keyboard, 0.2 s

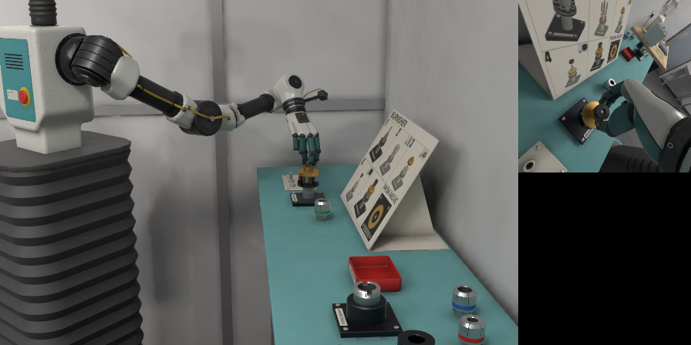R 134 451 1761, 0 100 1, 35 1 -94, 28, tips 15 25 124, 24 68 126, 6 69 125, -10 40 66, -21 39 60. Base. Camera 578, 0 27 96, 100 2 0

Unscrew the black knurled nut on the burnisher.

> s1 q19 l1 x17 thumb 1 9 -3 index -1 -5 -1 middle 0 -4 -2 ring 0 0 -1 little 0 0 -1
